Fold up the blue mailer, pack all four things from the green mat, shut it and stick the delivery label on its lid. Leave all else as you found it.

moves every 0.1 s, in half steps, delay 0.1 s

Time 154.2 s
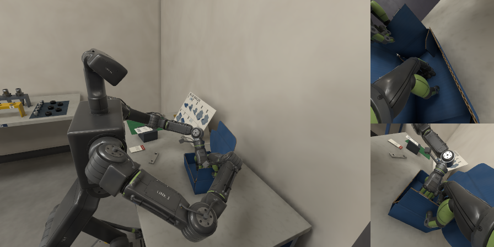C527 R541662441494598521476478595024t514521606i516577608m506544575r491536563l478539560e517628343 L530690468501600500469501595028t515475624i521432625m504431625r488430621l473428609e455640521

R511424445482500495500t499501497r500501502 Li500490501
R508454462487500497500t503493504r500503503 Lt501498499i500490501
Rt505490506r499504502 Lt501500500m501499500
Rt505490505 Lt501501500
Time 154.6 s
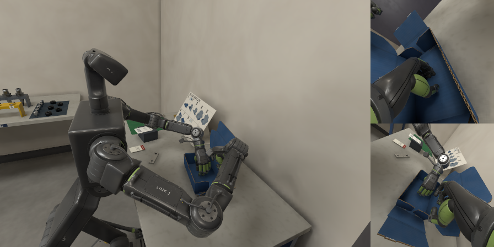C527 R543649432497599511475489596020t512526602i516577608m506544575r491536564l478539560e519621340 L529690468501600499469501595027t516472623i521431625m504430625r488430621l473428609e455640521

Rt503493503r499503501 Lt500501501
Rt501496502 Lt500502501i500489502
hold
Ri500501500 Lt500503501m499500501
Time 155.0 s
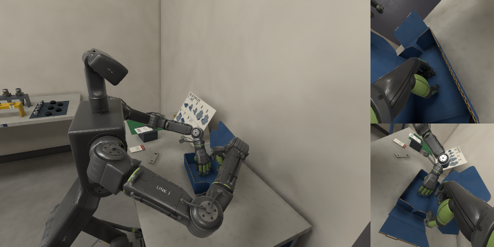C527 R543649432497599511476489596029t516517607i516577608m506544575r490540566l478539560e519621340 L530690468501600499469501595027t516473624i521431625m505430625r488430621l473428609e455640521

Rt501497505i500504506m500500505r500500502 Lt500504501
Rt502490513i501513515m499506524r500499515l501498505 Lt499504501i500488502
Rt500480516i502522515m498530544r499510540l501501527 Lt499505501
Rt499476510i504519509m498553542r497545553l497527546 Lt499505501
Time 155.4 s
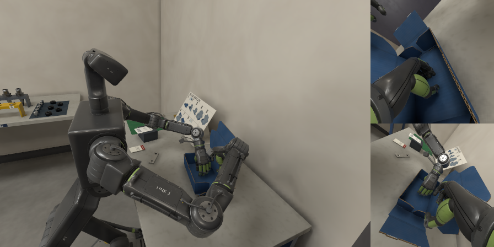C527 R543649432497599511476488596050t517506620i516592623m505550601r490538584l480536569e518621340 L530690468501600499469501595028t516474624i521431625m504431625r488430621l473428609e455640521

Rt501482503i504510502m499550524r498560539l492561537 Lt499506501m500499500
Rt500492500m500529507r499553515l493558516 Li501488501
Rt499497499i502504499m500516500r500525501l496538495 Lt499506501
Rt498499500m500509500r500513498l500512495 Lt499507501
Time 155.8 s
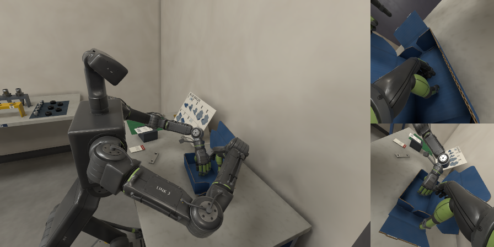C527 R543649432497599511476488596096t516489623i521604624m504603625r488602623l472600605e518621340 L530690468501600499469501595029t516474624i521429625m504430625r488430621l473428609e455640521

Rl500506496
Rr500504499 Lt498508501
hold
Rt500502501i500497501m500498500r500498500l500498501 Lt498508501i500491502
R502498477510502502500t500511501i500483502m500488500r500488500l500489505 Lt498508501i500492502
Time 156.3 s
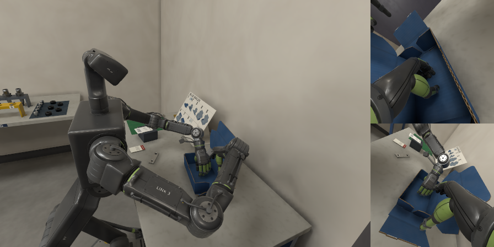C527 R543649432497599511476488596096t515488623i521606624m504606625r487607622l473601604e519621340 L530690468501600499468501595030t516475624i521428625m504430625r488430621l473428609e456640521

R506498445524506504500t500511501l500489505 Lt498508501
R509500424531508505500t500513501i500487500m500488500r500489500l500489503 Lt498507501
R509500420534508505500i500491500m500488500r500489500l500495501 Li500493501
R510502421532508506500i500496500m500489500r500489500l500497500e445514425
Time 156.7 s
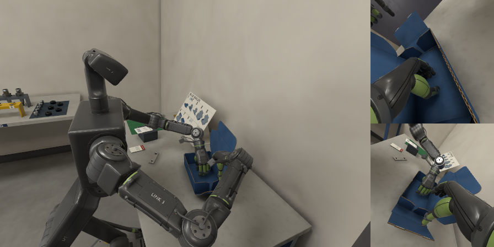C527 R544649421496596529480471594073t515502627i521588625m504592625r488593622l473587610e509625324 L530690468501600499469502595033t515477625i521429626m504430625r488430621l473428609e455640521

R512508425532508506500t500503498i500496500m500495500r500496500e446512435 Li501492500
R512518429532508506500t500504500i500500499r500496500e447516448 Lt499505500
R513528431532508506500t500508500i500493499m500497499
R514538437532508506500t500504500i500499500m500498500 Lt499504500i500495501
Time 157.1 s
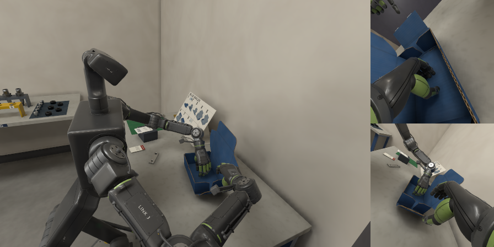C527 R547651405494586551487448585063t515507625i521584625m504585625r488585622l473586609e497629312 L530690468501600499468501595034t515478624i521427625m504430625r488430621l473428609e456640520

R513548445531508505500
R509560460531506505500 Li500496501
R504568476529506504500e475562521 Lt499503501
R499574498517504503500t500501500e483562533 Lt499502501
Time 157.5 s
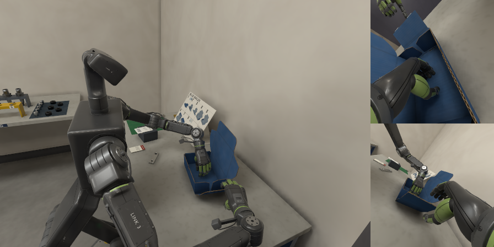C527 R550662395495570571494429570058t515510625i521582625m504583625r488583622l473586609e490639312 L530690467501600499469501595034t515478624i521428626m504430625r488430621l473428609e456640520

R495576518e494550537 Li500496501
R490562543500500500500e502536535 Li500497501
R483542564e502528530 Lt500502501
R484510566500496500500e508516525 Lt500501500i500498500
